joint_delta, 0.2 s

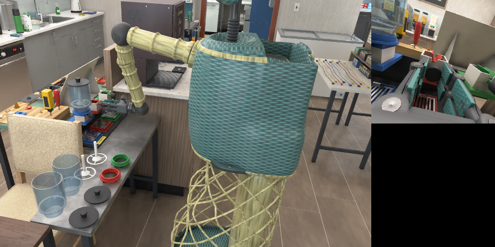R joints 103 12 -20 111 -11 98 15, 742 -489 171, 100 -9 -3, -9 -100 0, 29. Torso joints 728. Base. Camera 126 1157 952, 6 -88 -46, -99 -10 4

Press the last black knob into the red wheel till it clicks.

R500500501498501498500471 B500500500
